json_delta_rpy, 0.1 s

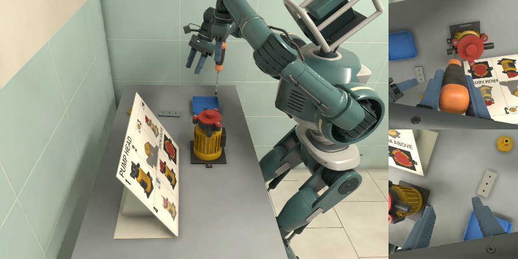R 403 -286 279, 39 15 -91, 35 -94 0, 56. L 348 -123 396, 4 -4 -100, 53 85 -1, 29. Base. Camera 644 824 808, -18 -78 -59, -98 20 3

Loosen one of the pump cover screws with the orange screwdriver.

{"left": {"position": {"x": -0.3, "y": -0.5, "z": -6.7}, "rotation": {"roll": 0.0, "pitch": 0.0, "yaw": -9.5}, "grip": 0.00}}
